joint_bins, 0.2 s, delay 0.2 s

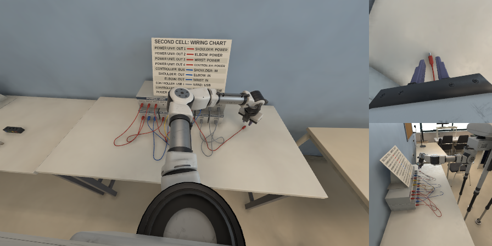R joints -14 94 101 89 -84 -61 -33, 784 -332 63, 25 -26 -93, -70 -71 1, 27. Torso joints 637. Base. Head 5 49. Camera 248 7 626, 66 6 -75, 9 -100 0

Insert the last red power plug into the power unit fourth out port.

128 128 128 127 128 128 128 62 128 128 128 128 128 128
